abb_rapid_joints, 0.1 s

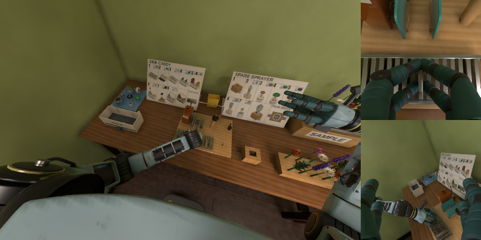R joints 16 28 22 103 -71 91 -118, 478 -250 420, 31 95 -7, 86 -31 -41, 112, tips 19 -66 131, 19 66 131, -19 66 131, -19 -66 131. L joints 18 10 -53 92 -6 -74 143, 490 23 57, 55 -1 -83, -3 -100 0, 0, tips 19 4 129, 19 -4 129, -19 -8 131, -19 8 131. Torso joints 865. Base. Camera 125 17 697, 58 15 -80, 25 -97 0
T_ROB_R: MoveAbsJ [16.4,28.0,22.2,102.5,-71.4,90.9,-118.4], vmax, fine, tool0;
T_ROB_R: g_MoveTo 111.7;
T_ROB_R: Set_thumb [18.6,-65.9,131.2];
T_ROB_R: Set_index [18.6,65.7,131.2];
T_ROB_R: Set_middle [-18.6,65.7,131.2];
T_ROB_R: Set_ring [-18.6,-65.7,131.2];
T_ROB_L: MoveAbsJ [18.2,10.3,-52.8,92.3,-6.1,-74.4,143.5], vmax, fine, tool0;
T_ROB_L: g_MoveTo 0.0;
T_ROB_L: Set_thumb [19.2,3.8,129.1];
T_ROB_L: Set_index [18.6,-4.3,129.3];
T_ROB_L: Set_middle [-18.6,-8.1,130.8];
T_ROB_L: Set_ring [-18.6,8.1,130.9];
Set_torso [865.2];
Set_base [0.0,0.0,0.0];

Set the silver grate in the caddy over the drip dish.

T_ROB_L: MoveAbsJ [18.2,10.3,-52.8,92.7,-6.3,-74.6,143.6], vmax, fine, tool0;
T_ROB_L: Set_thumb [19.0,-6.9,123.1];
T_ROB_L: Set_index [18.6,13.1,119.3];
T_ROB_L: Set_middle [-18.6,13.7,118.9];
T_ROB_L: Set_ring [-18.6,-13.9,118.9];
Set_base [0.1,0.0,0.0];
